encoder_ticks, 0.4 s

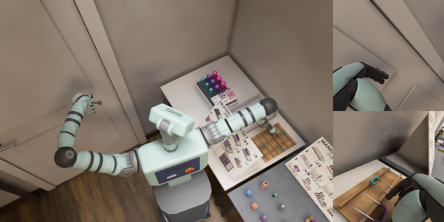R joints 19 108 -88 103 -139 64 4, 66 -698 32, 11 -43 -90, -95 -31 4, 29, tips 13 11 104, 13 68 105, 6 37 62. L joints 4 135 13 112 131 -58 50, 441 330 413, 0 0 -100, -100 0 0, 81, tips 13 10 103, 18 -89 104, 3 -90 105. Torso joints 275. Base. Camera -431 72 1617, 49 -9 -87, -32 -95 -8
2259,3272,1047,3221,467,2776,2094,29,13,11,104,13,68,105,6,37,62,2099,3585,2190,3321,3539,1388,2611,81,13,10,103,18,-89,104,3,-90,105,275,0,0,2048

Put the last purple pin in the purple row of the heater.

2254,3244,1047,3198,461,2777,2106,26,13,14,104,13,65,105,6,37,62,2098,3586,2191,3321,3539,1388,2611,81,13,10,103,18,-89,104,3,-90,105,275,0,0,2048
